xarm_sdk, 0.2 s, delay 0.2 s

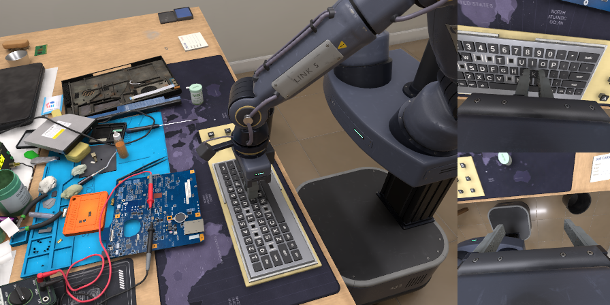R 392 -317 305, 0 0 -100, 0 -100 0, 110. L 498 168 35, 0 0 -100, 0 -100 0, 14. Base. Camera 634 619 596, -15 -71 -69, -97 26 -6
right.set_servo_cartesian([392.1, -317.5, 305.0, -179.9, 0.1, 0.0])
right.set_gripper_position(850)
left.set_servo_cartesian([498.4, 167.9, 35.2, 180.0, 0.1, -0.1])
left.set_gripper_position(112)
base.move(0.0, 0.0, 0.0)

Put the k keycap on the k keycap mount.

right.set_servo_cartesian([392.0, -317.3, 305.0, -180.0, 0.1, 0.0])
left.set_servo_cartesian([498.2, 167.8, 32.4, 180.0, 0.0, 0.0])
left.set_gripper_position(227)
base.move(-0.1, 0.0, 0.0)
